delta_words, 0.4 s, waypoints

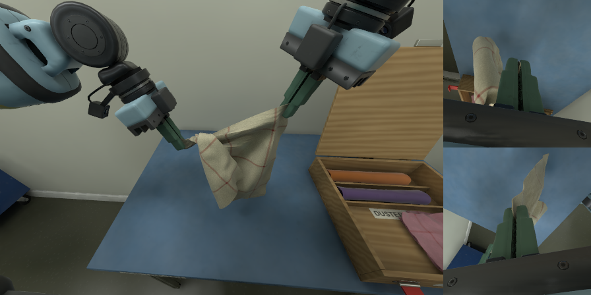R 117 123 240, -22 96 16, 53 26 -81, 2. L -95 216 256, 41 91 -4, 8 0 100, 2. Base. Head 5 42. Camera 449, 0 67 74, 100 0 0

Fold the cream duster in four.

R left 14 up 13 away 19 tipaway 8 ccw 14 close 2 L right 2 down 19 away 18 tipnear 1 tipright 8 close 2 B500500500 E500500
